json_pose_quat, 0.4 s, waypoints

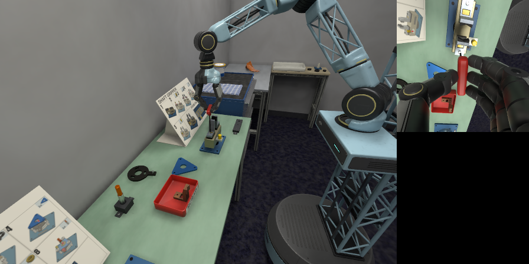R 704 28 1126, -7 6 -100, -100 2 7, 12, tips 0 -19 176, 30 16 177, 0 16 177, -30 16 178. Camera 573 858 1511, 19 -82 -53, -98 -20 -4
{"arm": {"position": [0.704, 0.028, 1.126], "rotation": [0.003, 0.700, -0.713, -0.045], "gripper": 0.012, "thumb": [0.000, -0.019, 0.176], "index": [0.030, 0.016, 0.177], "middle": [0.000, 0.016, 0.177], "ring": [-0.030, 0.016, 0.178]}}

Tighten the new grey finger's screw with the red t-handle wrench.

{"arm": {"position": [0.706, 0.028, 1.125], "rotation": [0.008, 0.783, -0.620, -0.044], "gripper": 0.000, "thumb": [0.000, 0.003, 0.166], "index": [0.030, 0.003, 0.173], "middle": [0.000, 0.006, 0.173], "ring": [-0.030, 0.003, 0.173]}}
